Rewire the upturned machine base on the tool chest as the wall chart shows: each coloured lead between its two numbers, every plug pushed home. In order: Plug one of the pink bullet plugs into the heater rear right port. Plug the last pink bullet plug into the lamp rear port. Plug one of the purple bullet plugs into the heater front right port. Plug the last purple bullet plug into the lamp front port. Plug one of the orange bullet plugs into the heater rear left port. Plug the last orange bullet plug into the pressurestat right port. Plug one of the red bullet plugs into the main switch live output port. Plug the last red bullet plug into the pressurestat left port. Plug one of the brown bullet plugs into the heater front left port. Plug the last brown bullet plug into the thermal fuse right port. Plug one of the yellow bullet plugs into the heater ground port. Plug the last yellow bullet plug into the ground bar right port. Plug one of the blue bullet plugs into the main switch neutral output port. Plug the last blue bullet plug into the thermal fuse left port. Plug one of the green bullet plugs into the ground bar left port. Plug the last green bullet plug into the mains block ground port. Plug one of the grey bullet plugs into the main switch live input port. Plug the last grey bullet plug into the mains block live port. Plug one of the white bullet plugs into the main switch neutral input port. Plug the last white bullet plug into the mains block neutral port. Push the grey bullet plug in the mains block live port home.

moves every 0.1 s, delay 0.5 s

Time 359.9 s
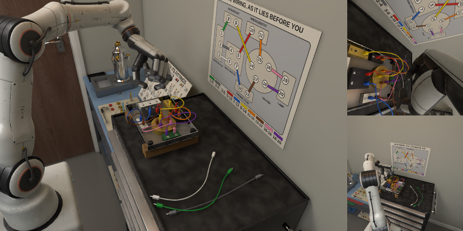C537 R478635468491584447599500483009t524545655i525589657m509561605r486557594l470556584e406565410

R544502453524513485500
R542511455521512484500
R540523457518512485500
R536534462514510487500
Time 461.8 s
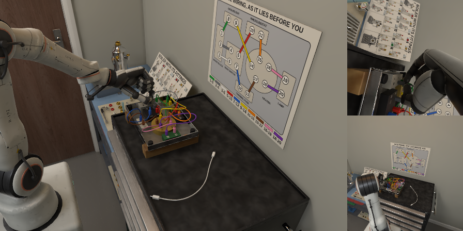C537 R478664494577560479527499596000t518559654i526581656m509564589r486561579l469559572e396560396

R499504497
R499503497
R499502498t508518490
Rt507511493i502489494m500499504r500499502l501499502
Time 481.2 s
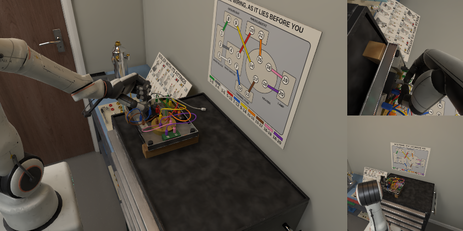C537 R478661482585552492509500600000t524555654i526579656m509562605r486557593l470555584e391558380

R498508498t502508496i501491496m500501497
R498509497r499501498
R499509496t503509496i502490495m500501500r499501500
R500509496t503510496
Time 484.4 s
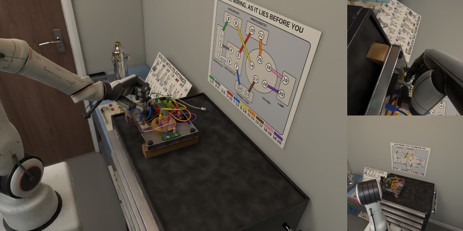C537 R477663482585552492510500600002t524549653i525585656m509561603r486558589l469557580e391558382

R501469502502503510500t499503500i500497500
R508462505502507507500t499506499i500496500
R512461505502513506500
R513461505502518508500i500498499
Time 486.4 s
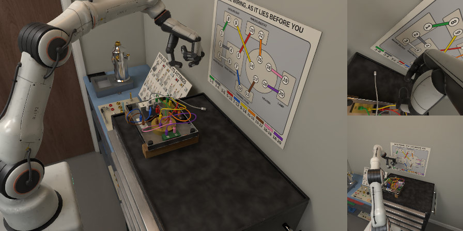C537 R513628496502597475600499502009t524545655i525588657m509562606r486557594l470556584e420574421

R509557503509532488500
R505552502506524490500
R501544499503515494500
R500528498502507497500
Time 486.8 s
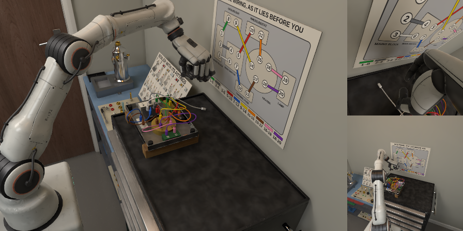C537 R523646500502600499585498448009t524545655i525588657m509562606r486557594l470556584e429584430

R499512498
R499501498
hold
R500499499
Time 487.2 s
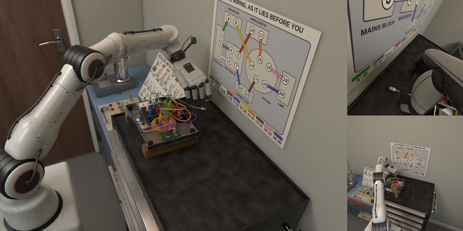C537 R528671503520598508552497415009t524545655i525588657m509562606r486557594l470556584e434597439

hold
hold
hold
hold
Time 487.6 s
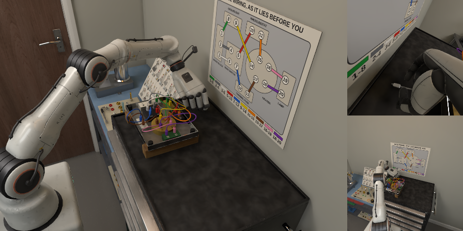C537 R528679503523597508546497411009t524545655i525588657m509562606r486557594l470556584e435599441

R499498498
hold
hold
hold
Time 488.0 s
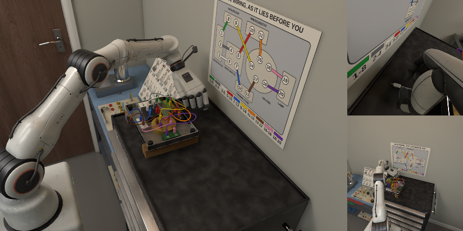C537 R528679503523597508546497411009t524545655i525588657m509562606r486557594l470556584e435600441

R505506501500501500500t500503500i500497500
R510512503500502500500t500501499i500498499m500500499r500500499
R509514502i500498500m500501500r500500499
R504510500m500501500
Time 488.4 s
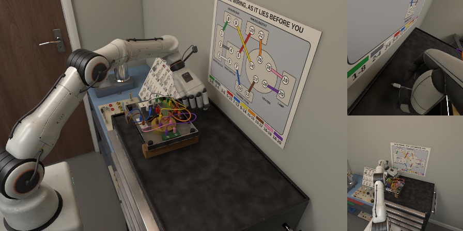C537 R528678503523597508546497411009t524545655i525588657m509562606r486557594l470556584e435599441

R501506499t500502499i500497499m500500499r500500498l501500499
R500505499t500500501i500499499m500500501r500500501l501500500
R499503499t500502500i500497499m500500499r500500499l500500499
Rt500501501i500500501m500500501r500500501l500500501
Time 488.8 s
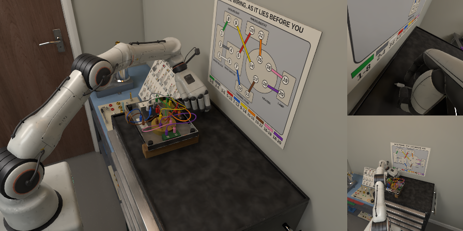C537 R530681503523597508545497411006t524547655i525587657m509562605r486557594l470556584e437604443

Rt500501500i500499500m499500500
Rt500504499i500497499m500500496r500501497l501501497
Rt500505498i501495498m500500495r500500496
Ri501495498m500500495r500500496l501501496
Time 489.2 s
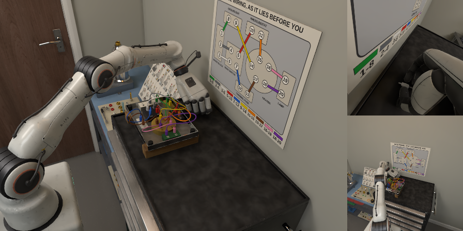C537 R532686504523597508545497411005t524547654i525586656m509562605r486557593l470556584e438606444

Rt501504499i501496499m500500496r500500496l501501497
R500498498m500500496r500500496l501501497
R500495498t500503499i500497499m500500496r500501496l500501497
R499491499t500504499i500496499m500500496r500501496l500500497
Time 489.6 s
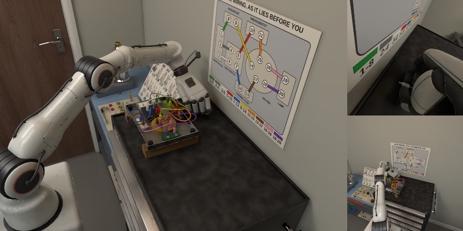C537 R531686504523597508545497411003t525549654i525584656m509562604r486557593l470556584e438606444

R499488499m500500496r500501496l500501497
R499487499m500500496r499501496l500501497
R500485498t501504499i501495498m500501496r499501497l500501497
R500484498r499501497
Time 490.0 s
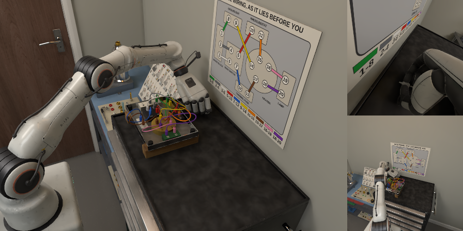C537 R532686504523597508545497411000t525553653i526581655m509562597r486558587l470557578e438606444

R500489498m500502498r500502498l500501498
R499496499t500505499
hold
hold
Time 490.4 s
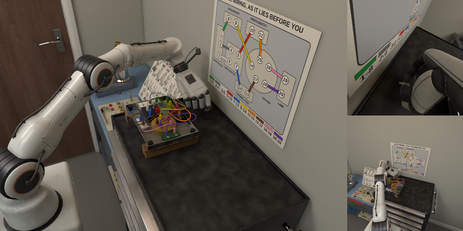C537 R531681504523597508545497411000t525553653i526580656m509562591r486559582l469559574e437605443

hold
R495482498499497501500
R491464497498492503500
R488450495497483506500t501504498i501495498
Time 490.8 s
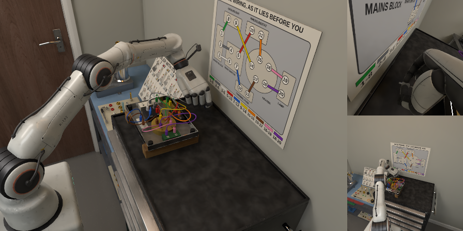C537 R531678504523597508545497411000t525553654i526580656m509564589r486560579l469560572e437604443

R487448494494475509500
R487444495491469510500
R486445496489466511500
R486449496487464509500
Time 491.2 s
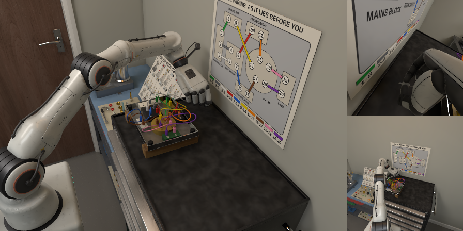C537 R530673504521597507548496412000t524554654i526580656m509564589r486560579l469560572e436603442

R484451497486463507500
R477458496486464505500
R471465494485464503500
R464474492485464500500
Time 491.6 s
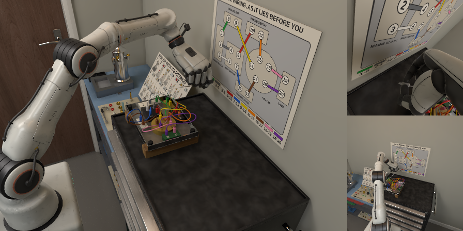C537 R524650502506600502579497439000t525554654i526580656m509564589r486560579l469560572e430588434

R458482492485463498500
R454490491485463496500
R453496491486463494500
R452501491487464493500
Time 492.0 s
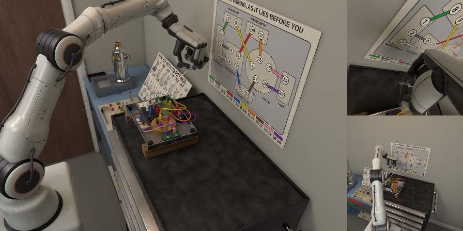C537 R515630500501598481600498492000t525554654i526580656m509564589r486560579l469560572e424578426

R449506490489464491500
R452515489491466490500
R456525489492467490500
R468539492494470490500
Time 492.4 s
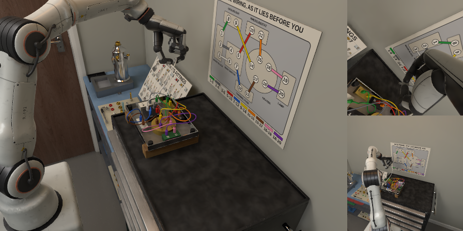C537 R498623496522590463588498547000t525554654i526580656m509564589r486560579l469560572e409565411

R480551495496474491500
R490556497498483496500
R497553498500493500500
R501545498
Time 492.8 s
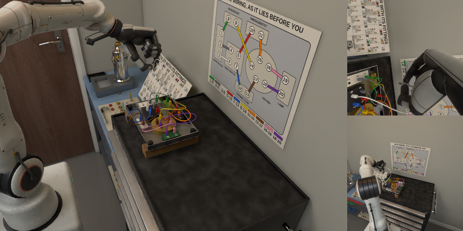C537 R479627492556577469550499587000t525554654i526580656m509564589r486560579l469560572e394558388

R501533499501500501500
R501518499
hold
R500499499
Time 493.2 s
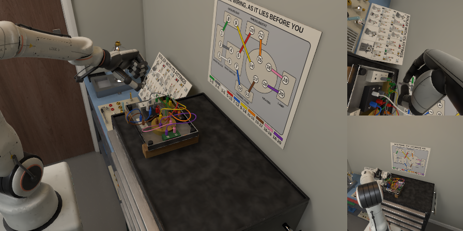C537 R471648492572568486519501598000t525554654i526580656m509564589r486560579l469560572e390558378

hold
hold
hold
R501506499m500500501l501499501
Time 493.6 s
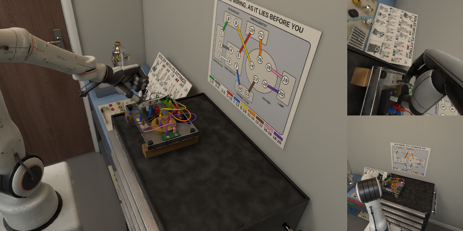C537 R472660492572568486519500598000t525554654i526580656m509564589r486560579l469560572e392558384

R501512499t501508497i501492496r500500501
R501512499t501509496i501490495r500501500
R501507499i502490495
R500503499t501509496
R499502498m500500499
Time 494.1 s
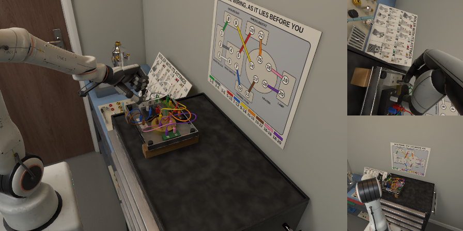C537 R471660492572568486518500598000t525554654i526580656m509564589r486560579l469560572e392558384

Rl500501499
R498501498
R498501498
R498501498
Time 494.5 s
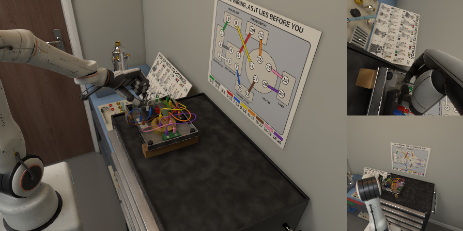C537 R472665492572568486519500598000t524554654i526580656m509564590r486561580l469559573e393558387

R498501498
R499502498
hold
hold
